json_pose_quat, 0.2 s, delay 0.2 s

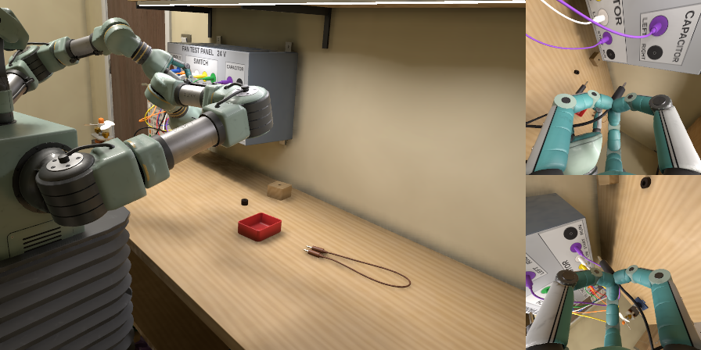R 585 43 229, 75 26 -61, -63 57 -53, 0, tips 0 -6 131, 9 3 133, -9 3 133. L 598 87 353, 67 -46 -58, 70 14 70, 1, tips 0 6 130, 9 -4 133, -9 -4 133. Base. Camera -335 -864 533, 77 56 -31, 60 -80 5
{"right": {"position": [0.585, 0.043, 0.229], "rotation": [0.433, -0.457, 0.772, -0.089], "gripper": 0.000, "thumb": [0.000, -0.006, 0.131], "index": [0.009, 0.003, 0.133], "middle": [-0.009, 0.003, 0.133]}, "left": {"position": [0.598, 0.087, 0.353], "rotation": [0.446, 0.650, 0.608, 0.100], "gripper": 0.001, "thumb": [0.000, 0.006, 0.130], "index": [0.009, -0.004, 0.133], "middle": [-0.009, -0.004, 0.133]}, "base": [0.000, 0.000, 0.000]}

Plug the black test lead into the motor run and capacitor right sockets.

{"right": {"position": [0.585, 0.039, 0.229], "rotation": [0.434, -0.456, 0.772, -0.086], "thumb": [0.000, 0.000, 0.126], "index": [-0.005, -0.003, 0.122], "middle": [0.006, -0.003, 0.121]}, "left": {"position": [0.598, 0.083, 0.353], "rotation": [0.444, 0.650, 0.608, 0.101], "gripper": 0.000, "thumb": [0.000, 0.001, 0.126], "index": [-0.004, 0.002, 0.121], "middle": [0.005, 0.003, 0.121]}, "base": [-0.001, 0.000, -0.001]}
